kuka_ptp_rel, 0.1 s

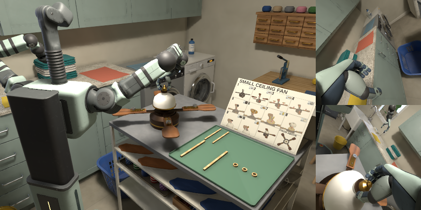R joints 146 50 29 77 57 -66 -138, 471 -357 231, 0 0 -100, 16 99 -1, 41, tips 13 13 105, 17 67 105, 3 67 105, -11 67 102. L joints 170 62 44 123 79 -9 -28, 426 330 282, 0 0 -100, -99 -17 0, 48, tips 13 -9 104, 17 -70 106, 4 -70 105, -10 -71 103. Torso joints 725. Base. Camera -764 -667 712, 87 25 -42, 27 -96 -1

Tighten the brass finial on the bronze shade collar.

R: PTP_REL {A1 -1.31, A2 -6.32, A3 -9.08, A4 -2.04, A5 -14.07, A6 -9.22, A7 -2.13}
R: GRIP(36.5)
R: SET_thumb({thumb_x 0.1, thumb_y -2.4, thumb_z 0.0})
R: SET_index({index_x 0.0, index_y 2.0, index_z 0.0})
R: SET_middle({middle_x 0.0, middle_y 2.0, middle_z 0.0})
L: PTP_REL {A1 0.09, A2 0.06, A3 0.02, A4 0.19, A5 0.06, A6 0.01, A7 0.12}
L: GRIP(48.2)
